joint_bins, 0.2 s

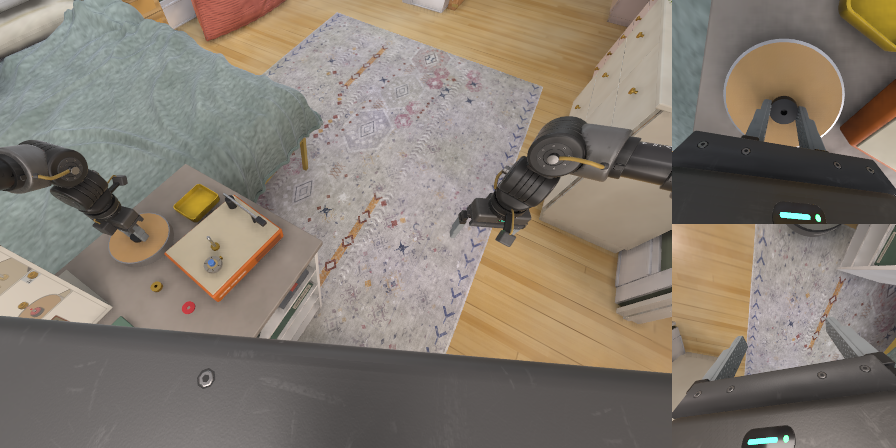R joints 78 44 -102 100 -70 -12 145, 482 -299 136, 1 -1 -100, 0 100 -1, 110. L joints 71 61 -110 70 -52 2 -91, 452 604 41, 0 0 -100, -22 -98 0, 35. Torso joints 853. Base. Camera 117 37 754, 51 2 -86, 8 -100 2

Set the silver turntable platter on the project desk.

128 128 128 128 128 128 128 255 128 127 128 127 128 129 128 0 128 128 128 128
